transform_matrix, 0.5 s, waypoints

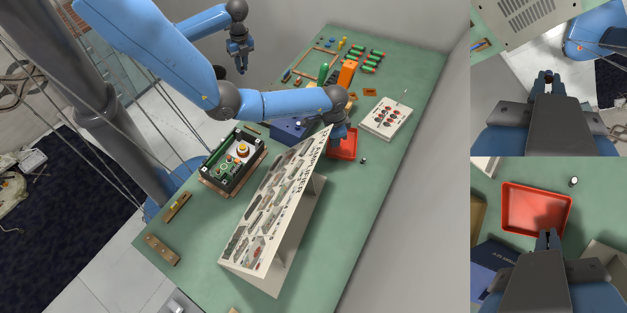R 609 -257 57, 24 -5 -97, -20 -98 0, 8. L 396 147 148, 0 0 -100, -100 -10 0, 17. Base. Camera 197 -673 780, 7 55 -83, 96 -27 -9
right matrix: 0.950 -0.198 0.239 0.609 -0.193 -0.980 -0.047 -0.257 0.244 -0.002 -0.970 0.057; gripper: 0.008
left matrix: 0.099 -0.995 -0.004 0.396 -0.995 -0.099 -0.001 0.147 0.001 0.004 -1.000 0.148; gripper: 0.017
base: 0.000 0.000 0.000

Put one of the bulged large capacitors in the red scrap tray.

right matrix: 0.950 -0.198 0.240 0.606 -0.193 -0.980 -0.047 -0.256 0.244 -0.002 -0.970 0.034; gripper: 0.023
left matrix: 0.099 -0.995 -0.005 0.396 -0.995 -0.099 -0.001 0.147 0.001 0.005 -1.000 0.148; gripper: 0.000
